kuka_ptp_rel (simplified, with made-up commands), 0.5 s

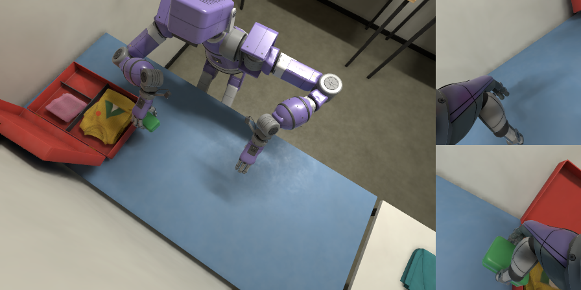R joints 79 36 -47 129 33 -111 72, 483 -114 935, 1 7 -100, 98 -21 0, 60, tips 16 8 125, 21 84 125, 4 84 126, -12 84 122. L joints 107 96 -82 130 64 -56 42, 430 351 929, -1 0 -100, -100 1 1, 84, tips 15 3 124, 21 -97 126, 4 -96 125, -13 -97 122. Torso joints 383. Base. Camera 756 312 1899, -32 -9 -94, -47 88 8

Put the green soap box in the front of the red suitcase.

R: PTP_REL {A1 0.02, A2 -0.04, A3 -0.02, A4 0.13, A5 -0.02, A6 -0.13, A7 0.08}
R: GRIP(45.7)
L: PTP_REL {A1 0.00, A2 0.15, A3 -0.01, A4 0.08, A5 0.03, A6 0.08, A7 -0.05}
SET_base({forward 15.5, left 5.6, turn_left 0.12})
